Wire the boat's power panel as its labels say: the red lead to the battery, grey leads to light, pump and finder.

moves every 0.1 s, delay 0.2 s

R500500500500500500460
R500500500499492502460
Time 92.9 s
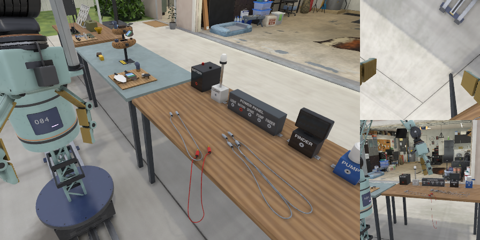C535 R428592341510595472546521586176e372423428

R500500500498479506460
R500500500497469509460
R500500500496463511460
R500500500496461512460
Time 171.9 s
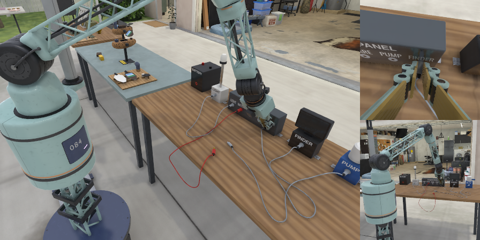C535 R609669479550581532555499416011e514495448

hold
R499500499500501500514
hold
hold
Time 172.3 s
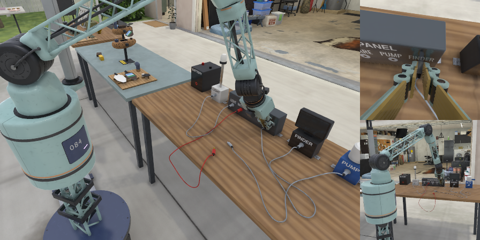C535 R609669479550580533555500417011e514495447

hold
R499499500500499500500
R496494498500495500500
R493489496500491500500
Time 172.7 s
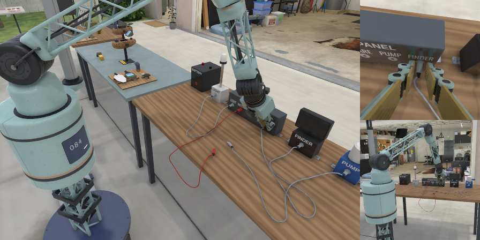C535 R609669479549581532555500416026e514495447

R488483492500486500500
R483482490500483500500
R478483487500481501500
R476487486501480501500
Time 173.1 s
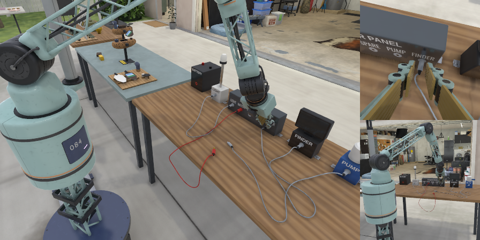C535 R605663477544581538566499425026e513492443

R474490484501480502500
R472494482501480502500
R471497482501480502500
R471499482501479501500
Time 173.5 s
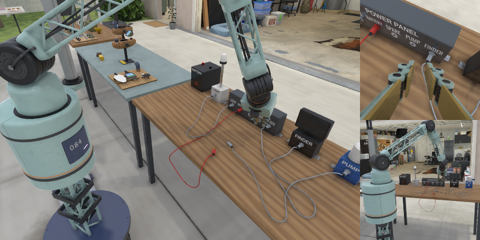C535 R595658471533581548584499445026e510487433

R471501482500480501500
R471503483500480501500
R471505483500480502500
R472507483500480502500
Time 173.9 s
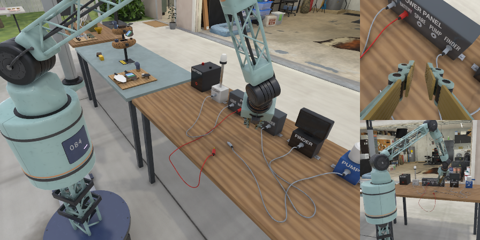C535 R584658464519581555595498470026e509486423

R474508484500480502500
R476509486500480501500
R479510488500480501500
R481510489500480501500
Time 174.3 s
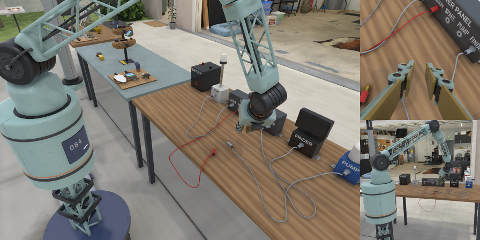C535 R573660457502582558600499497026e510489417

R485510491500480501500
R488510493500481501500
R492508495499484501500
R495507498499488501500
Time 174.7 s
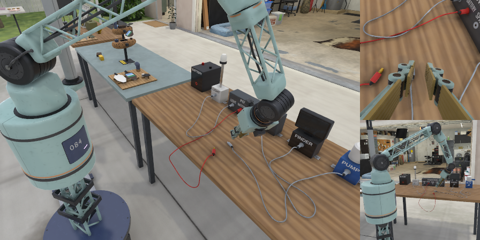C535 R565664453486581556597499525026e513495414

R498504499500492501500
R499503500500495500500
hold
hold
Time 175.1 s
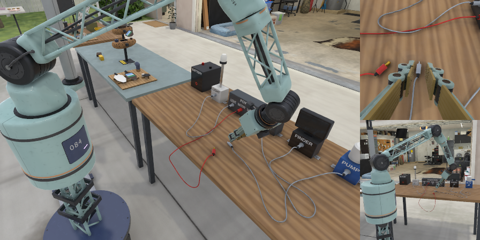C535 R564666452477581553592500540026e516500416

hold
hold
R499513503
R498525505500499500500
R497529506
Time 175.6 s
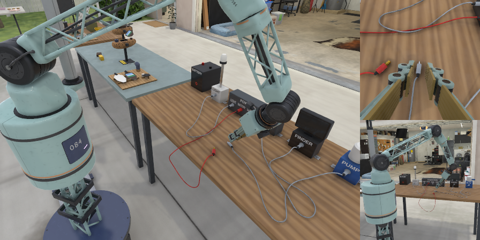C535 R564667452477582553591500541026e516501416

R497522505
R498514504
R500508503
R500503501
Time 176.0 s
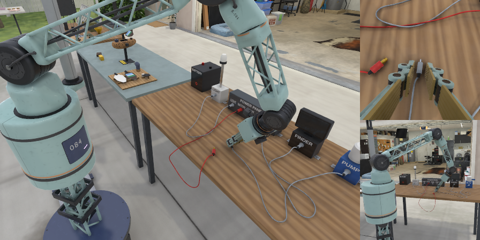C535 R562676454475581553591500542026e520509417

hold
hold
R500500500499500500490
R500500500499500500474
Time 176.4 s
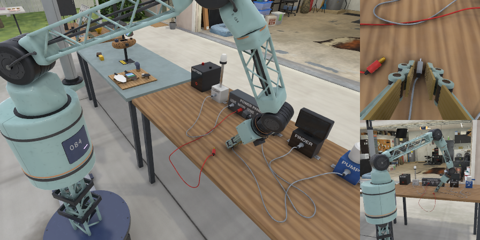C535 R562679455476582553591500542026e520510417

hold
hold
hold
hold
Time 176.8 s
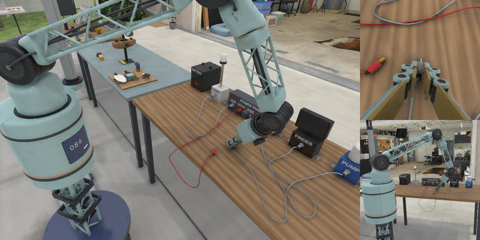C535 R562679455476582552591500542012e520510418

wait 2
R500494501500504500500
R501487502500509500500
R502480503500514500500
R505478505500517500500
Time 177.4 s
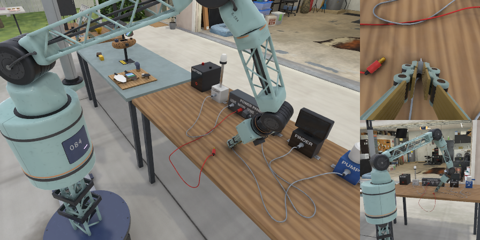C535 R562678455477582552592500540011e520509418

R507480508501518500500
R508482511501519500500
R510486513501519500500
R511488515500519500500
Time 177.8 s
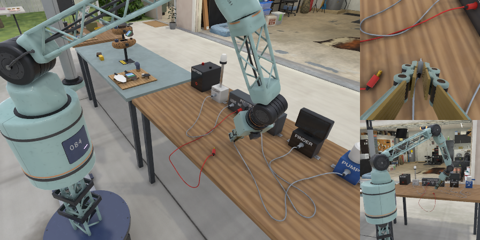C535 R564670457490582556598500518011e515498417

R513491517500518500500
R514493519500518500500
R516496519500519500500
R517497520500519500500
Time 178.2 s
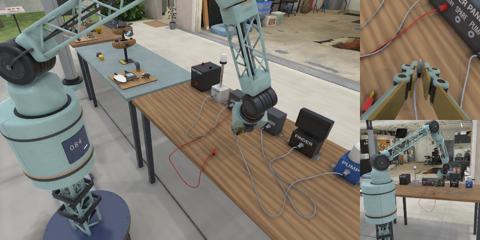C535 R569665463505582557600500491011e511490420

R518499521500519499500
R518501521500519499500
R519503521500519499500
R520504521499519499500
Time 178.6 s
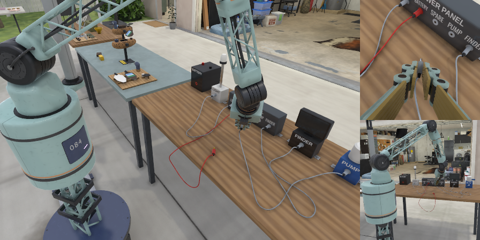C535 R576664471519582554594501465011e510487428

R521506521499519499500
R521506520499520499500
R521507519499520499500
R520507518499519499500
